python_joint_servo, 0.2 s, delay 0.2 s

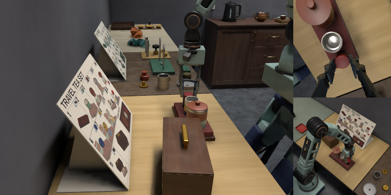R joints 1 25 -10 124 9 32 -98, 418 -69 102, 0 0 -100, 98 -17 0, 39. Torso joints 392. Base. Camera 659 846 518, -7 -90 -43, -100 8 0
arm.servo_j([0.019, 0.430, -0.182, 2.159, 0.150, 0.562, -1.708])
arm.gripper.move(0.039)
torso.move(0.392)
base.move(0.000, 0.000, 0.000)

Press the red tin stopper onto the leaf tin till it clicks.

arm.servo_j([0.020, 0.432, -0.181, 2.160, 0.151, 0.558, -1.709])
arm.gripper.move(0.055)
